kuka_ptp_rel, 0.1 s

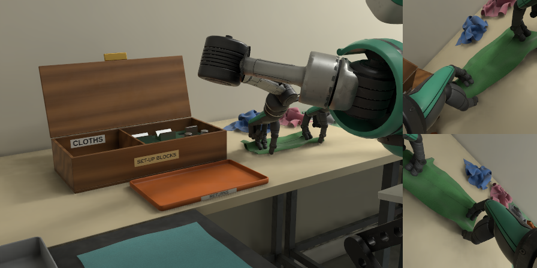R joints 85 51 -85 120 44 -74 69, 509 -112 16, 0 0 -100, 100 8 0, 33, tips 15 23 125, 24 72 125, 6 72 125, -10 40 66, -22 39 59. L joints 115 43 -118 119 52 -58 83, 511 88 15, 1 -1 -100, -99 14 -1, 34, tips 15 -22 124, 24 -71 126, 6 -71 125, -10 -40 66, -21 -39 60. Torso joints 201. Base. Camera -514 946 434, 82 -50 -27, -52 -85 -1

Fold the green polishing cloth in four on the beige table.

R: PTP_REL {A1 -0.04, A2 -0.03, A3 -0.01, A4 -0.03, A5 -0.07, A6 0.02, A7 0.02}
R: GRIP(4.7)
R: SET_thumb({thumb_x 1.0, thumb_y 7.7, thumb_z -2.6})
R: SET_index({index_x -0.5, index_y -4.5, index_z -0.9})
R: SET_middle({middle_x 0.0, middle_y -4.0, middle_z -1.5})
R: SET_ring({ring_x 0.0, ring_y 0.0, ring_z -1.0})
R: SET_little({little_x 0.0, little_y 0.0, little_z -1.0})
L: PTP_REL {A1 0.02, A2 0.03, A3 0.00, A4 0.06, A5 -0.02, A6 -0.02, A7 0.03}
L: GRIP(27.9)
